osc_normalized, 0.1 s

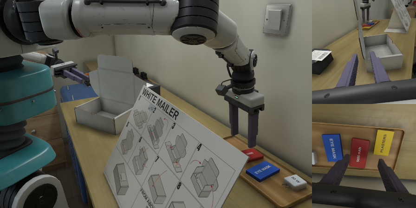R 460 -579 76, 10 -8 -99, 59 81 0, 74. L 502 205 149, 0 -97 -26, -100 0 1, 32. Base. Camera -289 -738 494, 77 51 -38, 54 -84 -3

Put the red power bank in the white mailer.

[-0.002, -0.013, -0.004, 0.001, -0.005, -0.008, -0.16, -0.001, 0.002, 0.001, 0.000, 0.000, 0.000, 0.50, 0.000, 0.000, 0.000]
